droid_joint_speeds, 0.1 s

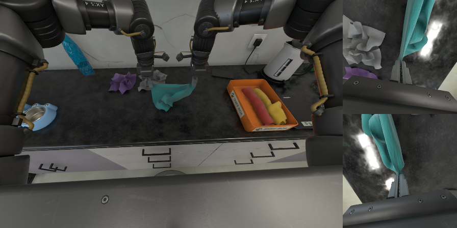R joints 113 14 -116 88 -70 23 73, 576 -145 118, 1 1 -100, 100 -1 1, 2. L joints 112 5 -114 80 -71 24 74, 580 76 118, 2 -1 -100, -100 0 -2, 3. Torso joints 687. Base. Head -3 56. Camera 122 -4 521, 56 -3 -83, -5 -100 0

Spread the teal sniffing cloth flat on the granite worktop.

[0.30, -0.03, -0.15, 0.05, 0.12, 0.16, 0.06, 1.00, 0.40, -0.07, -0.33, 0.04, 0.26, 0.35, 0.09, 0.95, 0.002, 0.000, 0.000, 0.00, 0.00, 0.00]
